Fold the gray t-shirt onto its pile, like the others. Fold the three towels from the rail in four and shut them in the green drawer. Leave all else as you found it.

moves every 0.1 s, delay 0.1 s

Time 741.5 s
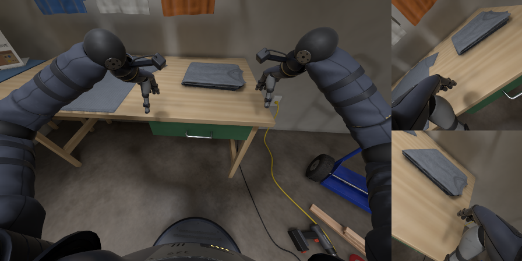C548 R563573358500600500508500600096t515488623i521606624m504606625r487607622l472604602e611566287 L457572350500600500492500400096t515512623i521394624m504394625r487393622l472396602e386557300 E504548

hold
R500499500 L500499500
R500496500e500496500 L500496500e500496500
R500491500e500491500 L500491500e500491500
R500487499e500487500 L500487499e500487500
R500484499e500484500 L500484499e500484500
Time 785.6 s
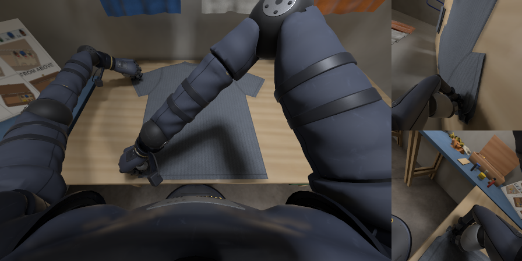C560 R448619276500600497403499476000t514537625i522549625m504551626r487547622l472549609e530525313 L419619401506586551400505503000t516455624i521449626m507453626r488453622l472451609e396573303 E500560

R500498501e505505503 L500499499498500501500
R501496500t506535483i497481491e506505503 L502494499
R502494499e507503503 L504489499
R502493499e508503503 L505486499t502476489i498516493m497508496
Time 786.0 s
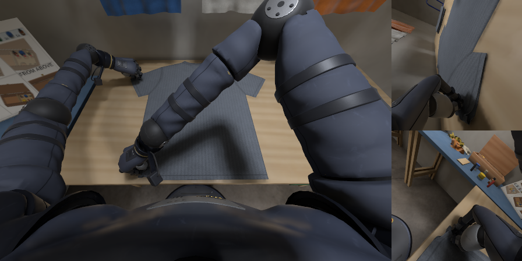C560 R449618275500600497403499476000t513538625i522550625m504551626r487547622l472549609e532527313 L419618400505587549400504503000t516455624i521449626m507453626r488453622l472451609e396572302 E500560

R502493500500501500500m501489494e508503503 L505485499t501481492i498514495m497506497
R503493500e509502503 L505486500t502478490i497515494m498507496
R503493500m500489494e509502503 L506486500t503476489i496516493m501507496
R504494499e508504503 L508487500499500500500t502502500i502502499m500498499r500498500l500499500
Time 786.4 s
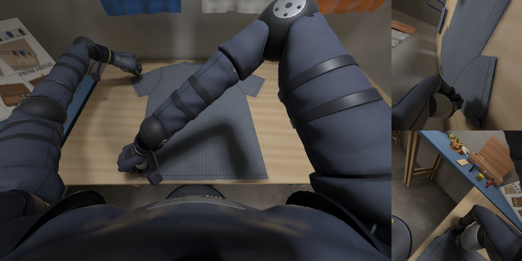C560 R450614275500600497403499477000t513538625i521549625m506551626r488547622l472549609e536528314 L421611400505587549400504503000t513455624i519448626m503453626r488453622l472451609e394570302 E500560

R504493499e508505503 L508487500i503502500m501496500r500496500l500496500
R504494500e509505503 L508488500
R503495500e508506503 L507490500t502486495i498510496m501502498r500498500
R503496500e508507503 L507491500t501487495i499509496m500503498
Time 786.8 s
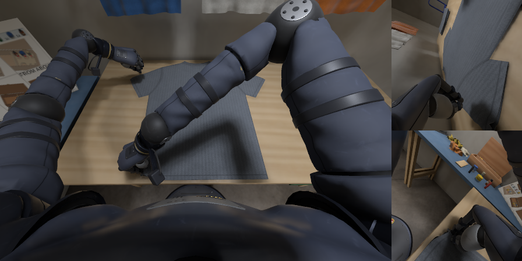C560 R451612275500600497403499477000t512538625i521549625m504551626r488547622l472549609e539530316 L425606400505587549400504503000t515457624i522447626m504450625r488450622l473449609e394568303 E500560

R503497500e506506502 L507492500t501494498i499505498m500501499
R502498500e503504501 Lt501499500i500503499
hold
Lt500498499m500501500
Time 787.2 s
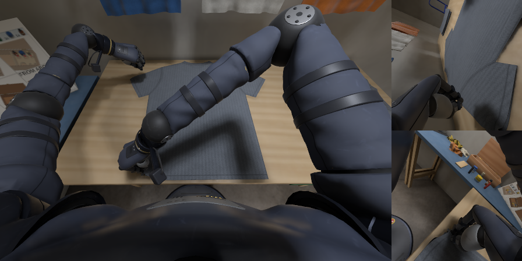C560 R452610275500600497403499477000t512538625i521549625m504551626r488547622l472549609e542532317 L427603400505587549400504503000t514455624i521447626m504450625r488449622l472447609e394567303 E500560

L500500500t500498499
Li499503499
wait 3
Li500503499
hold
hold
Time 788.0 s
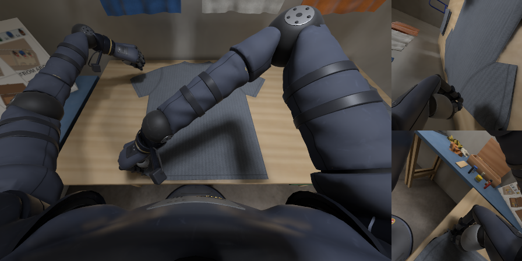C560 R452610275500600497403499477000t512538625i521549625m504551626r488547622l472549609e542532317 L427603400505587549400504503000t514457624i522448626m504450625r488449622l472447609e394567303 E500560

Lt500498499
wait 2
Lt500497499
L500500499500499500500t500498499i500502499m500500499r500499500l500499500
L499500499498497499500t500507501i501493501m500493501r499492501l499493501
L498500499495495499500t500520501i502481502m500485501r499480501l498483501
L499499499493494499500t500526501i500476500m500473502r500478500l500477500
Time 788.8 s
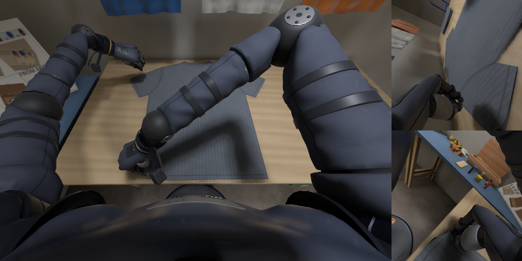C560 R452610275500600497403499477000t512538625i521549625m504551626r488547622l472549609e542532317 L427603400504588547400505500000t514459624i523445626m504447626r487445622l472444610e394567303 E500560

L499500499493493499500t500521500i499483499m500481500l501485500
L498501499493492499500i498491498m500488499r501491499l501491499
L497502499492491498500l501495499
L497502499491491498500
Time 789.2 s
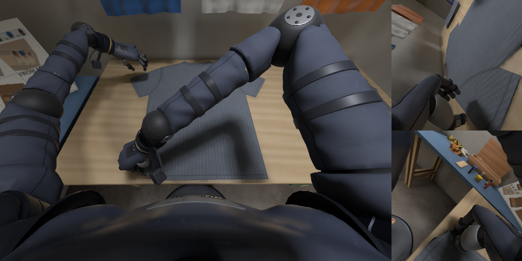C560 R452610275500600497403499477000t512538625i521549625m504551626r488547622l472549609e542532317 L426603399501593537401506488043t514483624i522424626m504425626r488425622l472425610e395566304 E500560

L497503499491491498500
L498503499491490499500t501499500
L497505499491490499500
L497505500490490498500
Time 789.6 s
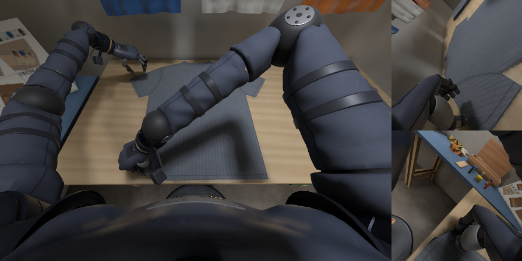C560 R452610275500600497403499477000t512538625i521549625m504551626r488547622l472549609e542532317 L424605398499597524404506473045t515483624i522423626m504424626r488424622l473421609e396565305 E500560

L497506500490490498500
L498506500491490498500
L498506499491490499500
L498506500491491499500
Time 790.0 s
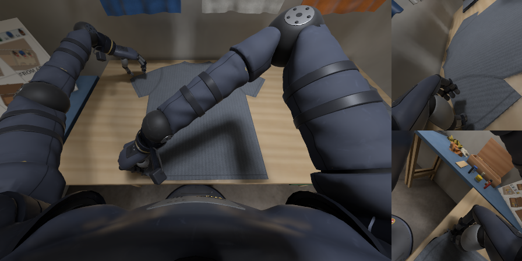C560 R452610275500600497403499477000t512538625i521549625m504551626r488547622l472549609e542532317 L423608397500600509409503458044t515482624i522423626m504424626r488424622l473421609e400564307 E500560

L498507500493493499500
L498509499496496499500
L498510499
R500500499 L499511499
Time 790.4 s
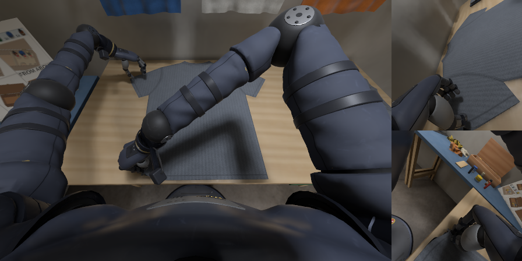C560 R452610275500600497403499477000t512538625i521549625m504551626r488547622l472549609e542532317 L422611397501600500414501450044t515482624i522423626m504424626r488424622l473421609e403563309 E500560

L499512499
L499511499
L499509500
hold
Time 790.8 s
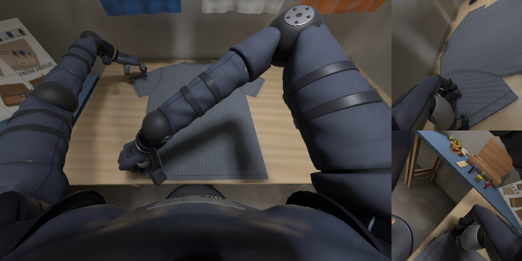C560 R452610275500600497403499477000t512538625i521549625m504551626r488547622l472549609e542532317 L422616396501600500413501450044t515482624i522423626m504424626r488424622l473421609e404565309 E500560

hold
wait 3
L500501500
L500502500
L500503499
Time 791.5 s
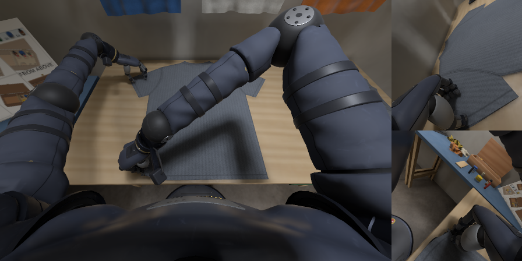C560 R452610275500600497403499477000t512538625i521549625m504551626r488547622l472549609e542532317 L422617397501600500413501450044t515482624i522423626m504424626r488424622l473421609e404566309 E500560

L500503499
L500503500
hold
L501501500
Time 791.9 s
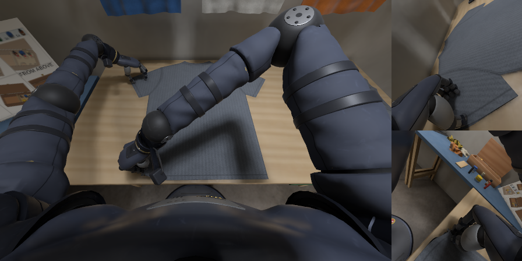C560 R452610275500600497403499477000t512538625i521549625m504551626r488547622l472549609e542532317 L422619396501600500413501450044t515482624i522423626m504424626r488424622l473421609e404566309 E500560

L500502500
hold
L500503500i499501500
Lm500499500
Lt499500500
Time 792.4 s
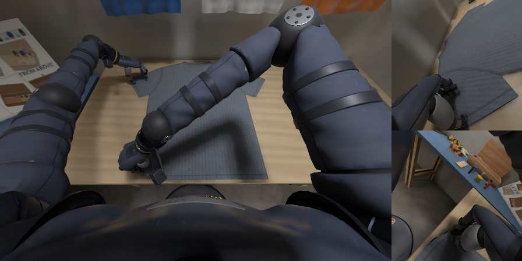C560 R452610275500600497403499477000t512538625i521549625m504551626r488547622l472549609e542532317 L422619397501600500413501450044t515483624i521424625m504424625r488424622l473421609e405567310 E500560

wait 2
Lt500495500i500505500m500504500r500505500l500505500
Lm500505500
Li500505500r500505500l500505500
L500504500t500496500i500506500m500505500r500505500l500505500
Lt500496500i500506500m500505500r500505500l500505500
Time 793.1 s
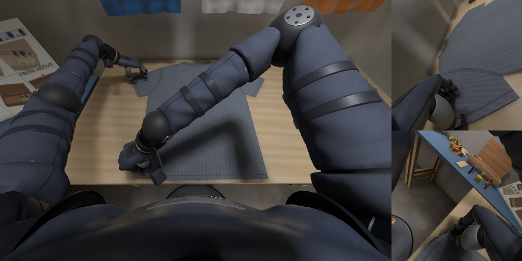C560 R452610275500600497403499477000t512538625i521549625m504551626r488547622l472549609e542532317 L422619397501600500413501450037t515479624i521428626m504428625r488428622l472426609e405567310 E500560

Li500506500m500505500r500505500l500505500
Lt500496500i500506500m500505500r500505500l500505500
Lt500495500i500506500m500505500r500505500l500505500
Li500507500m500505500r500505500l500505500
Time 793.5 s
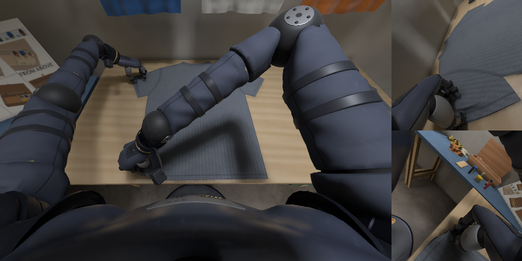C560 R452610275500600497403499477000t512538625i521549625m504551626r488547622l472549609e542532317 L422619397501600500413501450029t515477624i521433626m504433625r488434622l472432609e405567310 E500560

Lt500495500i500507499m500505500r500505500l500505500
Lt500495500i500508499m500505500r500505500l500505500
Lt500495500i500507499m500505500r500505500l500505500
Lt500494500i500506500m500505500r500505500l500505500
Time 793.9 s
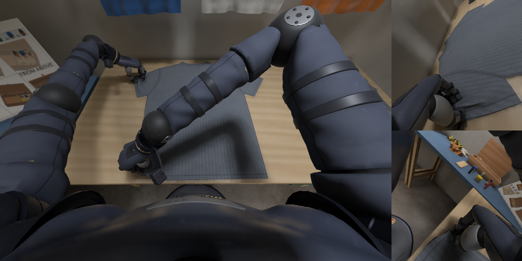C560 R452610275500600497403499477000t512538625i521549625m504551626r488547622l472549609e542532317 L422619397501600501413501450018t515472625i521440626m504439625r488440622l472438609e405567310 E500560

Lt500494500i500505500m500505500r500505500l500505500
Lt500494500i500506500m500505500r500506500l500505500
Lt500493500i500507499m500505500r500506500l500505500
Lt500493500i500507499m500505500r500506500l501505500
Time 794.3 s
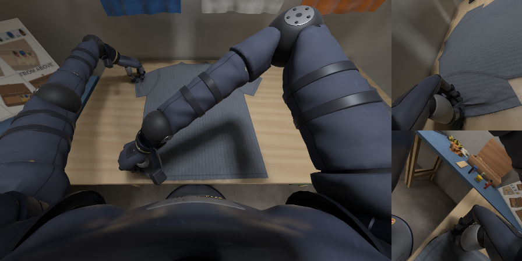C560 R452610275500600497403499477000t512538625i521549625m504551626r488547622l472549609e542532317 L422619397501600500413501450007t515467625i521445626m504445625r488447622l472444609e405567310 E500560

L499504499t500492499i500507498m500506500l501505500
Lt500497499m500506500
Lt501485495i499508497m500504498r500502499
Lt503472490i498514494m501506496
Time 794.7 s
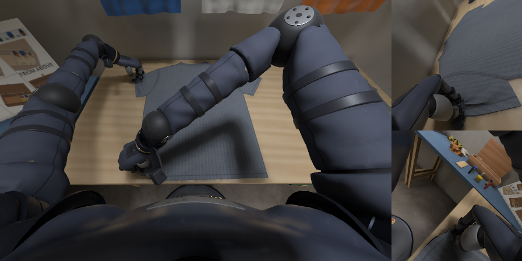C560 R452610275500600497403499477000t512538625i521549625m504551626r488547622l472549609e542532317 L422619397501600501413501450001t515466626i522449626m504450626r488452622l473450609e404567310 E500560

Lt505461482i497519491m501508494
Li497519491
hold
hold
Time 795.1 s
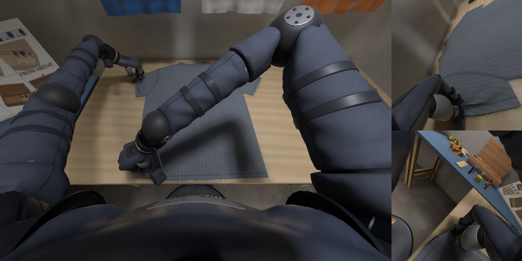C560 R452610275500600497403499477000t512538625i521549625m504551626r488547622l472549609e542532317 L422619397501600500413501450000t515463625i522450626m504450625r487453621l473451609e404567310 E500560

hold
L500505500
hold
hold
hold
hold
L500504500
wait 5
L500505500
hold
hold
Re502504501 L501499500
Re503509502 L502493500
Re505511503 L503488501
